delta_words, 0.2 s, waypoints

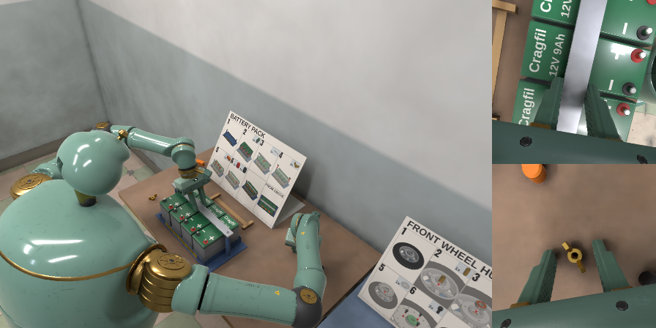R 213 1003 773, 10 95 29, 94 0 -33, 42. L -145 895 883, 23 94 -26, -75 0 -66, 25. Base. Camera 1800, 1 62 78, 100 -2 0

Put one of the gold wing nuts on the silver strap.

R up 1 tipaway 0 close 42 L up 2 tipaway 1 close 10 B500499500
